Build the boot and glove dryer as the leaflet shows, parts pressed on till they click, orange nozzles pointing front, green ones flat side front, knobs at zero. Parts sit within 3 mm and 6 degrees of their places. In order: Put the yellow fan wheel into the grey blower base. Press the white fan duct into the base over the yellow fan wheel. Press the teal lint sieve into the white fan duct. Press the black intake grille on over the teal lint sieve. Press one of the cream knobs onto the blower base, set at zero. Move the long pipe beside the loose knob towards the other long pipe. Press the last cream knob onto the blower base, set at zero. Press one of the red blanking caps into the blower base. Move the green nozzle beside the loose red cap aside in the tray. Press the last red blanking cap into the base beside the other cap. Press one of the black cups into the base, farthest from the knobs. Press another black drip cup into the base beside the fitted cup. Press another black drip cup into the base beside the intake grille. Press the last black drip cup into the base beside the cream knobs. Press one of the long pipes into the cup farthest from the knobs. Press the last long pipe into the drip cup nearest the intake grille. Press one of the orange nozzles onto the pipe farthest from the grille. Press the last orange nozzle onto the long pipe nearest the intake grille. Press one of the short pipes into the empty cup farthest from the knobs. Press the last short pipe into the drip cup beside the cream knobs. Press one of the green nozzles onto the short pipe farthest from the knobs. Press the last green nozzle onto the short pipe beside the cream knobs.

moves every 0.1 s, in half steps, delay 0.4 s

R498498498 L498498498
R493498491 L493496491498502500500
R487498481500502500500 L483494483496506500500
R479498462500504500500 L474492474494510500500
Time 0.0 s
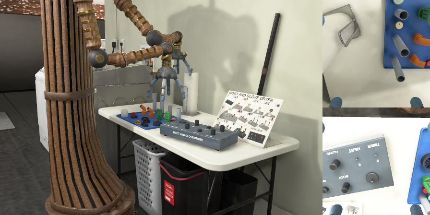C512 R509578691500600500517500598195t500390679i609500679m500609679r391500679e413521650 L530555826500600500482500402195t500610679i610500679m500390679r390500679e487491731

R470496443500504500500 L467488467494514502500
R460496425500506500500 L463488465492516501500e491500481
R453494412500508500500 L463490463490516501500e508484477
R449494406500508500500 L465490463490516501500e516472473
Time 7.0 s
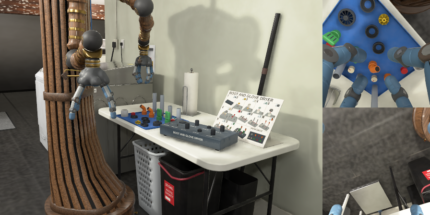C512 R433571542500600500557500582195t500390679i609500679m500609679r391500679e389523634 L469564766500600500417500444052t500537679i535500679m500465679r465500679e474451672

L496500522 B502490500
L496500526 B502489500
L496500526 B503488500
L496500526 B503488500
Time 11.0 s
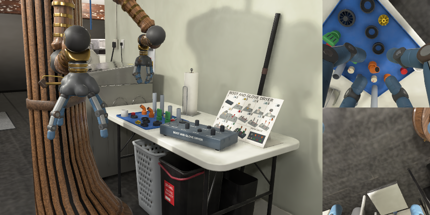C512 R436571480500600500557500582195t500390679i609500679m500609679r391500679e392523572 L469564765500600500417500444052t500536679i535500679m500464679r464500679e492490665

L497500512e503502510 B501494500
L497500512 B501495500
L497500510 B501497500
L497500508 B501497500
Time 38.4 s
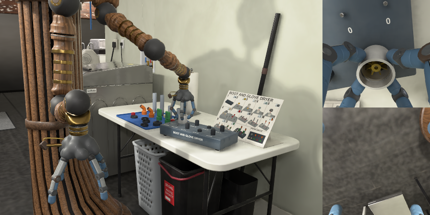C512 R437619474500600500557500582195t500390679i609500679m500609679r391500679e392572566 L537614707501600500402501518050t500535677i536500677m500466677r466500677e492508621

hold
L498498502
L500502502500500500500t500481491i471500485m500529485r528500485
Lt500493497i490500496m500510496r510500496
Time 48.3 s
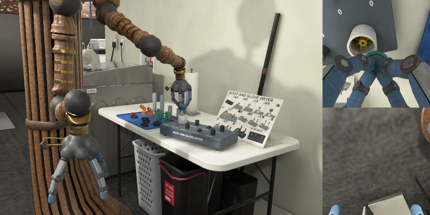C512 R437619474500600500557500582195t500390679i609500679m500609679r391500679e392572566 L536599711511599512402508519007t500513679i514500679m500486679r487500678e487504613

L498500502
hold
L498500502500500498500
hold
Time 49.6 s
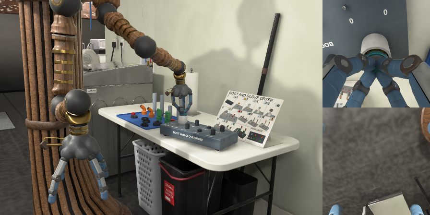C512 R437619474500600500557500582195t500390679i609500679m500609679r391500679e392572566 L537604706513598514402510519007t500513679i514500679m500486679r487500678e480506609

L503508508487500513500m502507496e549486534
L502504506489500509500e540488529
L500500504494500504500
hold
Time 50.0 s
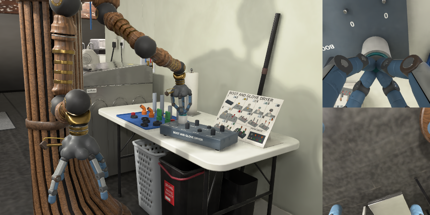C512 R437619474500600500557500582195t500390679i609500679m500609679r391500679e392572566 L536605706511599511402509518007t500513679i514500678m500486679r487500679e482505610

hold
hold
hold
hold
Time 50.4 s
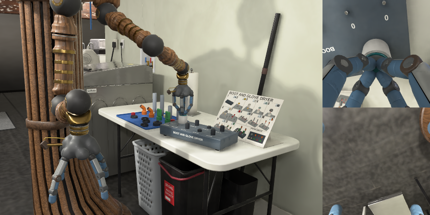C512 R437619474500600500557500582195t500390679i609500679m500609679r391500679e392572566 L537606706504600504402503518007t500513679i514500679m500486678r487500678e489503615

L498500504
L498500506
hold
hold
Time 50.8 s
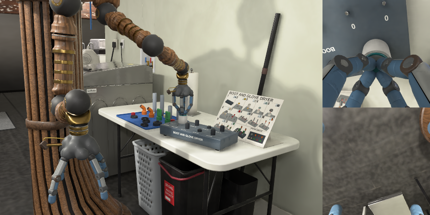C512 R437619474500600500557500582195t500390679i609500679m500609679r391500679e392572566 L536606706504600504402504518007t500513679i514500679m500486678r487500678e489503615

L500506504496500504500
L502510506494500505500
L502510506
L500508502t500496498i495500497m500505497r505501497
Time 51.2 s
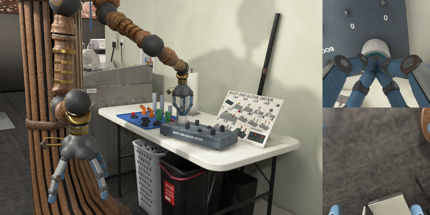C512 R437619474500600500557500582195t500390679i609500679m500609679r391500679e392572566 L536606707504600504402504518007t500513679i514500679m500486678r487500678e490504616

L498504502t500499499i498500499m500502499r501500499
Lt500501500i501500500m500499500r499500500
Lt500502500m500499500r499500500
Lt500503500i502500500m500498500r498500500
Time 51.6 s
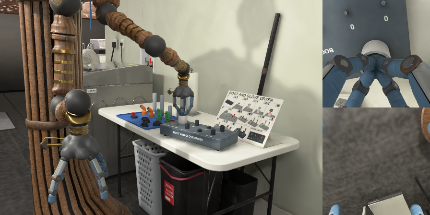C512 R437619474500600500557500582195t500390679i609500679m500609679r391500679e392572566 L537608707502600501402501518007t500513679i514500679m501486678r487500678e492504618

Lt500503500i503500500m500497500r497500500
Lt500506501i506500501m500494500r494500500
Lt500507501i507500501m500494500r493500500
Lt500507502i507500502m500494501r494501501
Lt500506502i506500502m500499501r498501501
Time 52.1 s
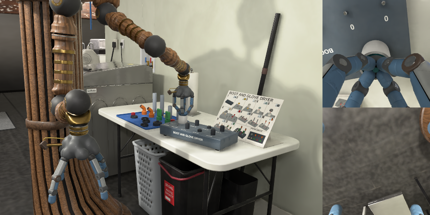C512 R437619474500600500557500582195t500390679i609500679m500609679r391500679e392572566 L537608707502600501402502518011t500515678i515500678m501484678r485500678e492504618

Lt500505502i505500502
Lt500501501i500500499m499501500r500501500
Lt500497499i494500498m500505497r505500498
Lt500496498i492500497m500506496r506500497
hold
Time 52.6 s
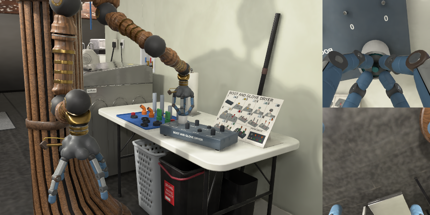C512 R437619474500600500557500582195t500390679i609500679m500609679r391500679e392572566 L537608707502600501402502518021t500520678i521500678m500479679r480500678e492504618

Lt500503502i504500502m500496502r496500502
Lt500505503i506500503m500495504
Lt500508503i509500503m500493503r493500502
Lt500508503m500496501r496500501
Lt500508503i507500502
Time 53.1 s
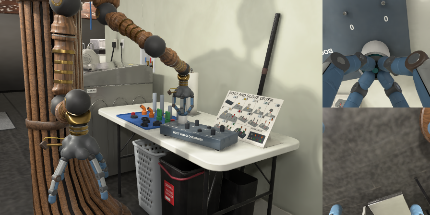C512 R437619474500600500557500582195t500390679i609500679m500609679r391500679e392572566 L537609707502600501402502518013t500517676i515500676m500484676r485500676e492504618

Lr497499501
Lt500507503i505499502m500498501
Lt500507503m500497501
Lt500508503r497499502
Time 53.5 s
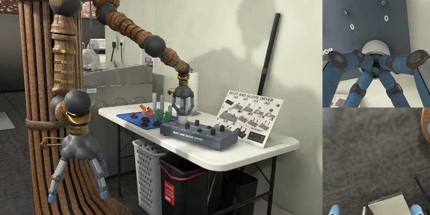C512 R437619474500600500557500582195t500390679i609500679m500609679r391500679e392572566 L537608707502600501402502518022t500520678i521500678m500479678r479500678e492504618

L496496504i505499502
L496486504
L492472505t500507503i502500501m500500501
L489458511t500501500i498500499m500501500r501500499
L482462519t500502498i503500499m500495500r495501499
L472478528t500506498i508500499m500489499r489501499e511494509
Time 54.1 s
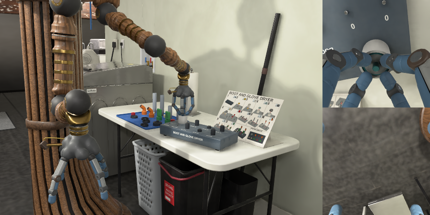C512 R437619474500600500557500582195t500390679i609500679m500609679r391500679e392572566 L537607707502600501402502518027t500523679i525500680m500476679r477500679e492504618

L463492539t500512499i514500500m500484500r484500500e515504517
L456500547t500515500i517500500m500482500r482500500e514514523
L450508550t500513500i515500500m500485500r485500500
L448514552500500502500
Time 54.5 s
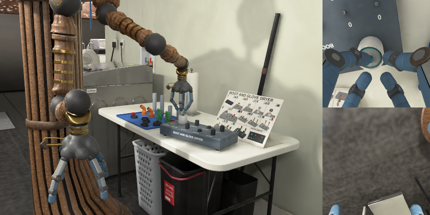C512 R437619474500600500557500582195t500390679i609500679m500609679r391500679e392572566 L534600710502600501402502518035t500529680i527500679m500474679r474500679e492502617

L448520552
L450522550e511530537
L452524552e513530539
L450526550e509534541
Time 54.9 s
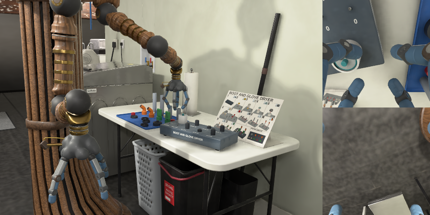C512 R437619474500600500557500582195t500390679i609500679m500609679r391500679e392572566 L524601720502600501402502518071t500546679i545500679m500455679r455500679e495504621

L450526550
L450524550
L450528550498500502500
L450534550e504536548
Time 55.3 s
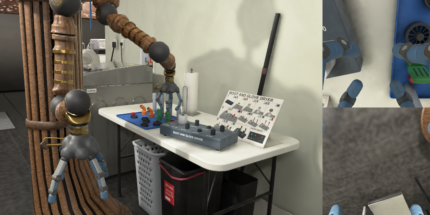C512 R437619474500600500557500582195t500390679i609500679m500609679r391500679e392572566 L514606731501600501402501518075t500547679i547500679m500452679r452500679e497511629

L456544545e499534542
L465552537e491536535
L474550526e490530525
L483536517
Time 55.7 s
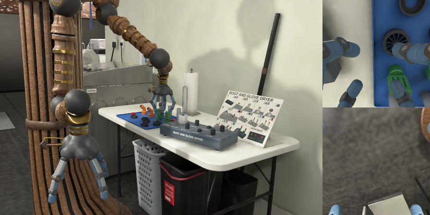C512 R437619474500600500557500582195t500390679i609500679m500609679r391500679e392572566 L503612741500600500402500518075t500547679i547500679m500452679r452500679e498520639

L491520509
hold
hold
L498500500
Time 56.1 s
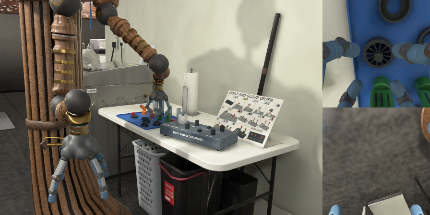C512 R437619474500600500557500582195t500390679i609500679m500609679r391500679e392572566 L496622748500600500402500518075t500547679i547500679m500452679r452500679e497528647

hold
hold
L498516502
L496532500
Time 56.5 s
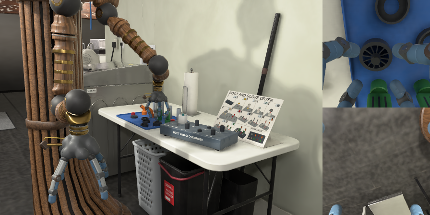C512 R437619474500600500557500582195t500390679i609500679m500609679r391500679e392572566 L495624749500600500402500518075t500547679i547500679m500452679r452500679e496529649

L496540500
L500540502
L500532502e498506506
L498522500
L498510502
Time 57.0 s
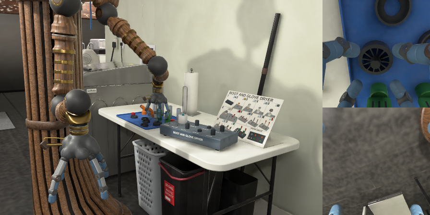C512 R437619474500600500557500582195t500390679i609500679m500609679r391500679e392572566 L495628749500600500402500518075t500547679i547500679m500452679r452500679e495531649

hold
hold
L498500500t500497500i497500500m500502500r502500500
Lt500494500i495500500m500508500r508500500
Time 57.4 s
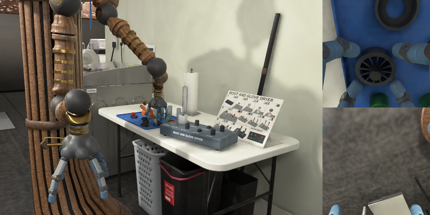C512 R437619474500600500557500582195t500390679i609500679m500609679r391500679e392572566 L495635749500600500402500518075t500547679i548500679m500452679r452500679e494533650

Li495500500m500510500r510500500
Lt500495500i495500500m500505500r505500500
Lt500496500i495500500m500499500r504500500
Lt500495498i493500498m500507498r507500498
Lt500485494i479500491m500524491r522500491
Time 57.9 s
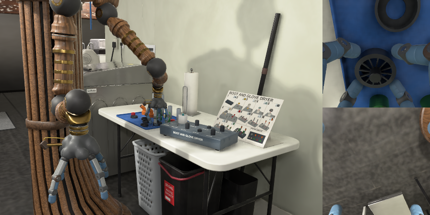C512 R437619474500600500557500582195t500390679i609500679m500609679r391500679e392572566 L495635749500600500402500518070t500544679i545500679m500455679r455500679e494533650

Lt500477488i467501483m500536482r534500482
Lt500478489m500533483r533500483
Lt500479491i470500486m500531485r531500485
Lt500478490i469500485m499533484r532500484
Lt500477489i467500483m499535482r534499482
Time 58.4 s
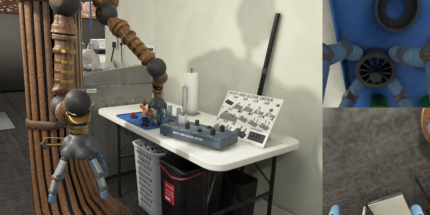C512 R437619474500600500557500582195t500390679i609500679m500609679r391500679e392572566 L495635749500600500402500518060t500540679i541499679m500460679r461500679e494533650

hold
L500498502
L500488500
L500474498
L504456494
L511440489e516470479
L524430476e521458468
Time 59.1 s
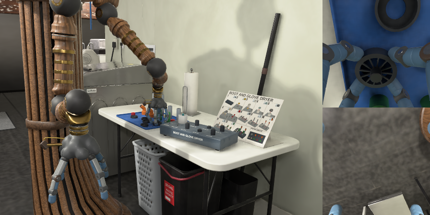C512 R437619474500600500557500582195t500390679i609500679m500609679r391500679e392572566 L495635749500600500402500518058t500539678i540499678m500461678r462500678e494533650

L539426463e517450457
L550434450e510448449
L557444442e504446444
L561452439e502446446
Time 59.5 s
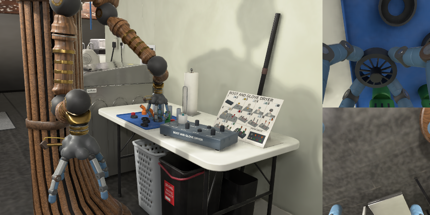C512 R437619474500600500557500582195t500390679i609500679m500609679r391500679e392572566 L497626747501600500402501518058t500539678i540499678m500461678r462500678e495529647

L563454437e498446448
L563456437e496448450
L563458437e494450453
L565466437e491454457
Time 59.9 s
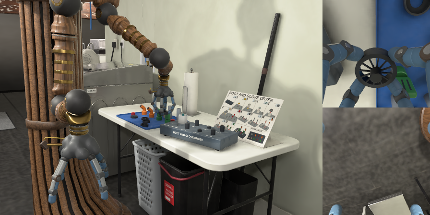C512 R437619474500600500557500582195t500390679i609500679m500609679r391500679e392572566 L507612737501600500402501518058t500539678i540499678m500461678r462500678e498518636

L565476437e489460461
L557492442e490472471
L548506454
L532514471
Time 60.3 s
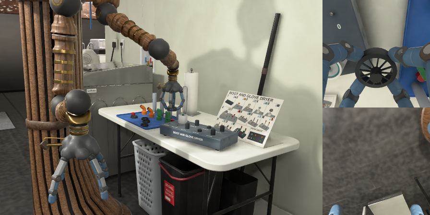C512 R437619474500600500557500582195t500390679i609500679m500609679r391500679e392572566 L521602722500600500402500518058t500539678i540499678m500461678r462500678e496506625

L517516483
hold
hold
L498500502i467501484m500535482r534498482
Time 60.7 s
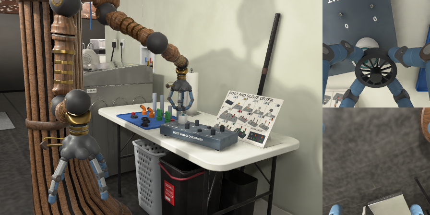C512 R437619474500600500557500582195t500390679i609500679m500609679r391500679e392572566 L534600710500600500402500518058t500539678i540499678m500461678r462500678e494500618

hold
hold
L500502502500500498500
L500508502
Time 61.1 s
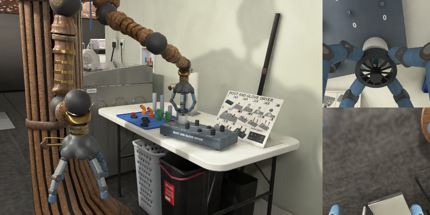C512 R437619474500600500557500582195t500390679i609500679m500609679r391500679e392572566 L537602707500600500402500518058t500539678i540499678m500461678r462500678e494501618

L498516502
L498520502
L498524502
L498528502e500510506
